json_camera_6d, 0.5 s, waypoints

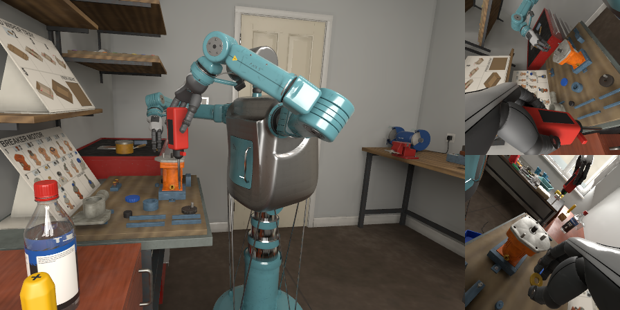R -317 -29 1162, -4 98 18, 18 19 -97, 20, tips 15 29 124, 24 65 125, 7 64 125. L -142 -74 717, -32 95 -5, 62 17 -77, 36, tips 16 -20 125, 22 -72 126, 5 -72 126. Base. Camera 392, 3 -98 -19
{"right": {"position": [-0.317, -0.029, 1.162], "rotation": [0.983, 0.009, 0.182, 0.177, 0.188, -0.966], "gripper": 0.020, "thumb": [0.015, 0.029, 0.124], "index": [0.024, 0.065, 0.125], "middle": [0.007, 0.064, 0.125]}, "left": {"position": [-0.142, -0.074, 0.717], "rotation": [0.718, 0.274, 0.640, 0.619, 0.168, -0.767], "gripper": 0.036, "thumb": [0.016, -0.020, 0.125], "index": [0.022, -0.072, 0.126], "middle": [0.005, -0.072, 0.126]}, "base": [0.000, 0.000, 0.000]}

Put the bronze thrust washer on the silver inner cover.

{"right": {"position": [-0.272, -0.041, 1.070], "rotation": [0.983, 0.007, 0.182, 0.178, 0.189, -0.966], "gripper": 0.006, "thumb": [0.015, 0.033, 0.123], "index": [0.024, 0.065, 0.125], "middle": [0.006, 0.062, 0.124]}, "left": {"position": [-0.141, -0.075, 0.716], "rotation": [0.718, 0.275, 0.640, 0.619, 0.168, -0.767], "gripper": 0.021, "thumb": [0.019, -0.047, 0.117], "index": [0.020, -0.053, 0.120], "middle": [0.005, -0.064, 0.124]}, "base": [0.000, 0.000, 0.000]}
